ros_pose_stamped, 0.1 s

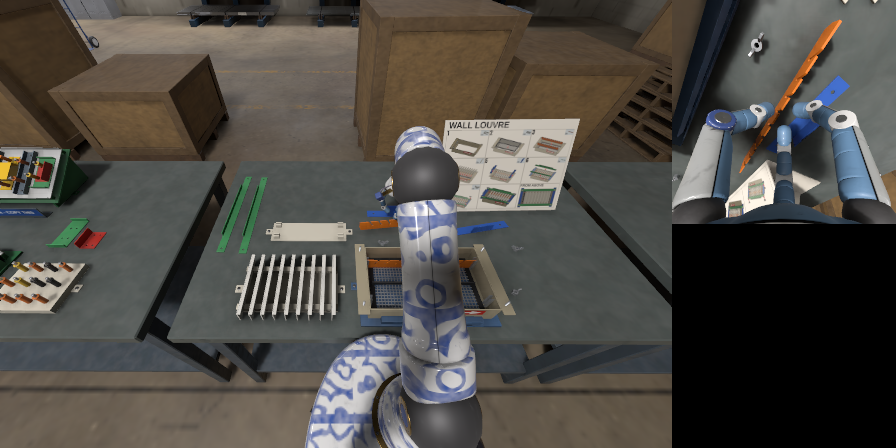R 610 -42 936, 0 1 -100, 99 12 0, 25, tips 0 -21 147, 18 10 146, -17 11 146. Base. Head 0 49. Camera 18 151 1546, 66 0 -75, 0 -100 0
pose: {position: {x: 0.6104, y: -0.0418, z: 0.9358}, orientation: {x: -0.663, y: -0.749, z: -0.003, w: 0.004}}
gripper: {position: 0.0251}
thumb: {thumb_x: 0.0000, thumb_y: -0.0210, thumb_z: 0.1466}
index: {index_x: 0.0176, index_y: 0.0099, index_z: 0.1465}
middle: {middle_x: -0.0175, middle_y: 0.0106, middle_z: 0.1465}
base: {forward: 0.0000, left: 0.0000, turn_left: 0.000}
head: {pan: 0.002, tilt: 0.851}

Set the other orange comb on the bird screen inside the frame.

pose: {position: {x: 0.6173, y: -0.0480, z: 0.9079}, orientation: {x: -0.663, y: -0.749, z: -0.005, w: 0.002}}
gripper: {position: 0.0259}
thumb: {thumb_x: 0.0000, thumb_y: -0.0213, thumb_z: 0.1465}
index: {index_x: 0.0181, index_y: 0.0101, index_z: 0.1465}
middle: {middle_x: -0.0179, middle_y: 0.0109, middle_z: 0.1465}
base: {forward: 0.0000, left: 0.0001, turn_left: 0.000}
